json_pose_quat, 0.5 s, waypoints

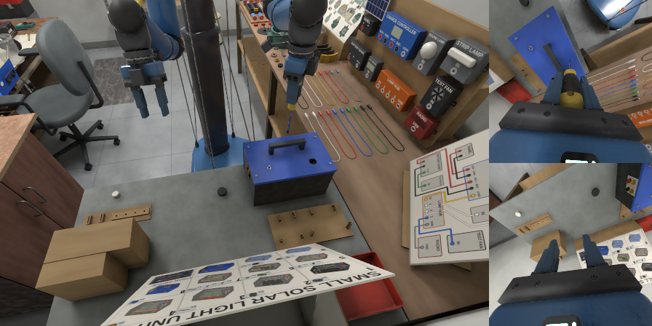R 409 -421 322, 36 -14 -92, 57 81 10, 46. L 578 -68 324, 0 0 -100, -47 88 0, 33. Base. Camera 981 -522 726, -53 37 -76, 58 82 -1
{"right": {"position": [0.409, -0.421, 0.322], "rotation": [0.194, 0.305, 0.933, -0.010], "gripper": 0.046}, "left": {"position": [0.578, -0.068, 0.324], "rotation": [0.001, -0.243, 0.970, 0.002], "gripper": 0.033}, "base": [0.000, 0.000, 0.000]}

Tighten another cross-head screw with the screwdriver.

{"right": {"position": [0.394, -0.436, 0.315], "rotation": [0.181, 0.296, 0.936, -0.056]}, "left": {"position": [0.542, -0.142, 0.313], "rotation": [0.000, -0.643, 0.766, 0.002], "gripper": 0.023}}
